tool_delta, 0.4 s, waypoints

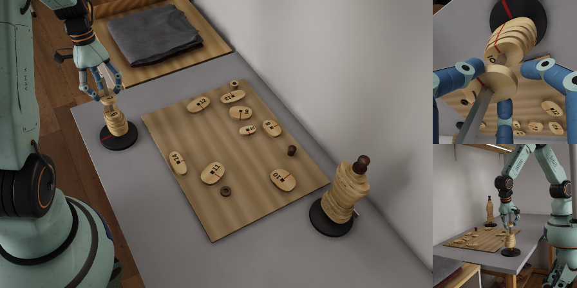R -301 777 775, 18 95 -25, 51 12 85, 45, tips 0 -32 147, 23 13 146, -28 16 147. Base. Camera 961, 2 80 60, 100 -2 0

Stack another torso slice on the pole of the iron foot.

R514506544502496500484t500506498i500500500m505495498 B500500500
